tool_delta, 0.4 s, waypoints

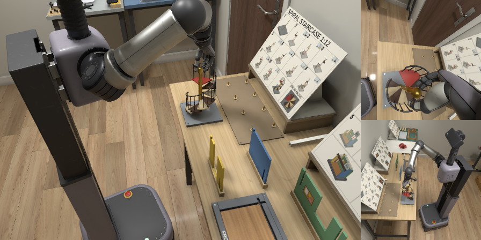R 45 631 994, -30 90 -30, 64 43 63, 31, tips 13 17 105, 20 61 105, 5 62 106, -9 34 55. Base. Camera 856, -3 67 74, 100 5 0

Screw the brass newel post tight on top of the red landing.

R500501500499487471501t500500500i500500499m500500500r500500500 B500500500
